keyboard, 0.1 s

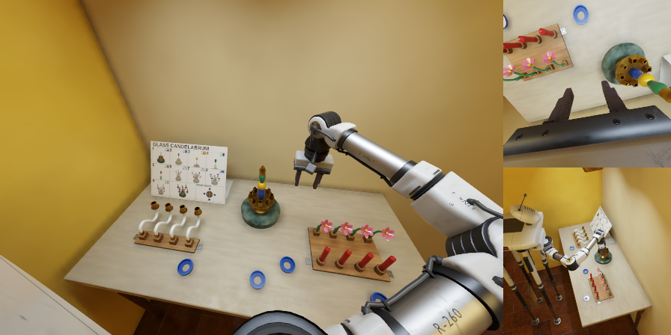R 193 413 435, -1 100 3, -98 -2 21, 53. Base. Camera 1482, 0 62 79, 100 0 0

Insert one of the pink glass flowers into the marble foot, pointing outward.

> d22 f10 s14
